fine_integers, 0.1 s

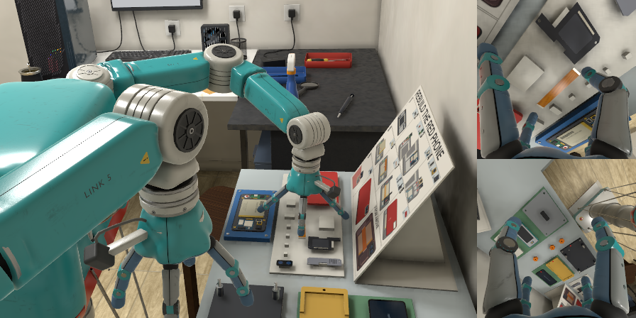R 316 -329 285, 0 0 -100, 0 100 0, 126, tips 0 -73 123, 72 0 123, 0 72 123, -72 0 123. L 498 219 31, -5 1 -100, -12 -99 0, 98, tips 0 56 123, 96 0 109, 0 -56 123, -95 0 110. Base. Camera 410 -782 687, -4 89 -45, 100 2 -5
31552,-32880,28534,18,-31399,2,12610,0,-7256,12322,7239,0,12327,0,7238,12328,-7239,0,12327,49812,21880,3102,-31301,1934,843,9823,0,5613,12340,9606,0,10875,0,-5550,12350,-9488,0,10979,0,0,0

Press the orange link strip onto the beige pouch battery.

31551,-32876,28536,18,-31407,3,12610,0,-7253,12323,7235,0,12329,0,7235,12329,-7235,0,12329,49789,21880,2059,-31311,1925,794,9874,0,5631,12337,9646,0,10861,0,-5587,12346,-9615,0,10843,0,0,0
